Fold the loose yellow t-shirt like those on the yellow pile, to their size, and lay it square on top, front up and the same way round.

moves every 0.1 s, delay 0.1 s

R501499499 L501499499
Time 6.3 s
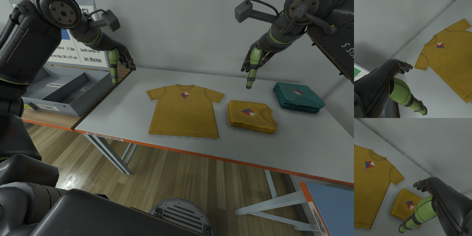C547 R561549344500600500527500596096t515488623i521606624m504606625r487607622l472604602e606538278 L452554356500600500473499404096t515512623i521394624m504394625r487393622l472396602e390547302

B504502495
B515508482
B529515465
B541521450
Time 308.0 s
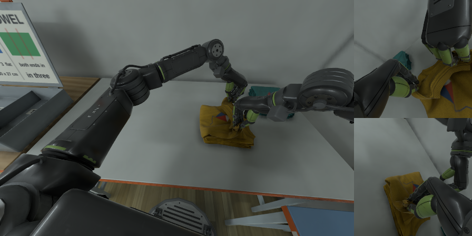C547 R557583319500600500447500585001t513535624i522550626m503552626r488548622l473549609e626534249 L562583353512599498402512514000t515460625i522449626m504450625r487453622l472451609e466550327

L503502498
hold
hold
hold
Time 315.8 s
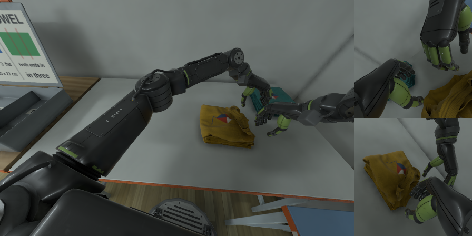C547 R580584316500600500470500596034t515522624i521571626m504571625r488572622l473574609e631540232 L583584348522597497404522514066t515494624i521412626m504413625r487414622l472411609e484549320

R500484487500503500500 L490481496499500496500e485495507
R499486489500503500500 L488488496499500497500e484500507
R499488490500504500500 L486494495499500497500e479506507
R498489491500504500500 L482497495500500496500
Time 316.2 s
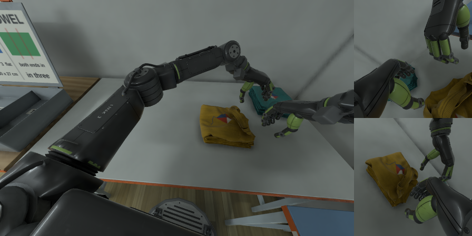C547 R581578311500600500475500597034t515522624i521571626m504571625r488572622l473574609e632540227 L580577347527596496405527513070t515496624i521411626m504411625r487411622l472409609e477547324

R498490491499504500500 L478499494500500496500
R497490492500503500500 L476499493499500496500
R498491492500503500500 L475501493499500497500
R498492494500503500500 L477501493499500497500
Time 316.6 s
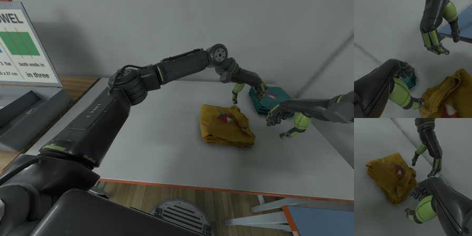C547 R580574307500600500480500598034t515522624i521571626m504571625r488572622l473574609e632539225 L571577345533594496406533513070t515496624i521411626m504411625r487411622l472409609e464550327

R498493495500503499500 L481501493499500497500
R498494495500503499500 L485505494
R499494496500502500500 L489509496500501499500
R499495497500502500500 L491514497500501499500
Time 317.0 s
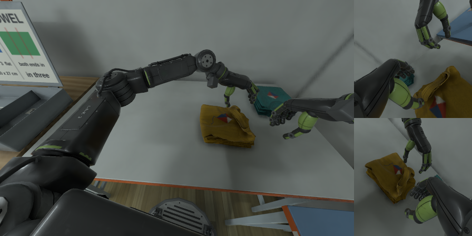C547 R580571305500600500485500599034t515522624i521571626m504571625r488572622l473574609e632538224 L564579342536593495408536512070t515496624i521411626m504411625r487411622l472409609e453553329

R499496497500502500500 L493517497500500499500
R498497498 L495516497e495507500
R498497498500501500500 L497512498e498503500
L499505498
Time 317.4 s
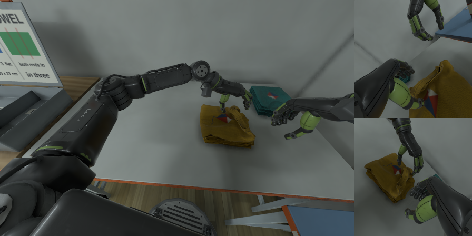C547 R580571304500600500487500599034t515522624i521571626m504571625r488572622l473574609e632538224 L562586341537593495408537513070t515496624i521411626m504411625r487411622l472409609e450557329

R499499499 L499502499
hold
hold
L501498500
L504499501
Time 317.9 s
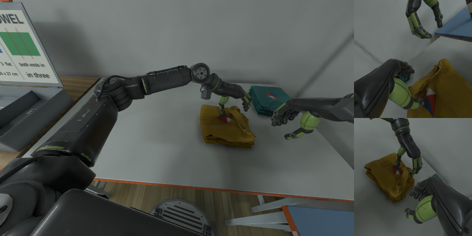C547 R580570304500600500488500599034t515522624i521571626m504571625r488572622l473574609e632538224 L562587341537593495408537513070t515496624i521411626m504411625r487411622l472409609e449558329

L508499501
L510499501
L511499501
L512499501500500499500
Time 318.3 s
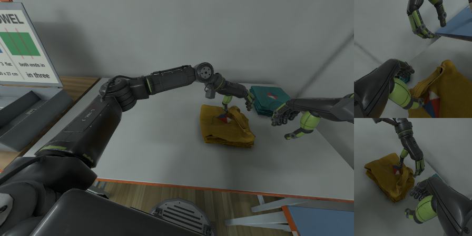C547 R580570304500600500488500599034t515522624i521571626m504571625r488572622l473574609e632538224 L566587342537593495408537513070t515496624i521411626m504411625r487411622l472409609e453558329

L512498501
L512497501
L512496500
L512496500
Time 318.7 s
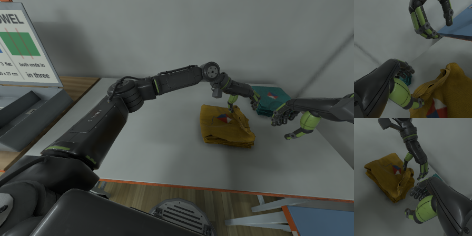C547 R580570304500600500488500599034t515522624i521571626m504571625r488572622l473574609e632538224 L571587343537593495408538513070t515496624i521411626m504411625r487411622l472409609e459558328

L513497500
L513498500
L512499500500500499500
L512499501500500498500
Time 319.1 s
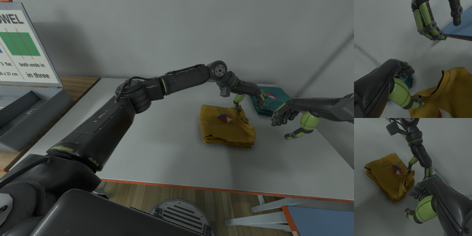C547 R580570304500600500488500599034t515522624i521571626m504571625r488572622l473574609e632538224 L578586343537593495408538513070t515496624i521411626m504411625r487411622l472409609e466558327

L512500501500500498500
L512501501500500497500
L512502500
L511503501500499498500
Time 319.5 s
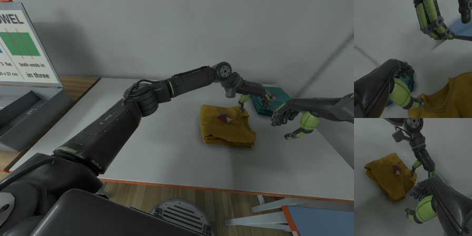C547 R580570304500600500488500599034t515522624i521571626m504571625r488572622l473574609e632538224 L583587344540591494410541513070t515496624i521411626m504411625r487411622l472409609e472560325

L511504501500499498500e512499496
L511505500500500498500e513500495
L511504500500500498500e513502494
L511504500500500498500e514500494
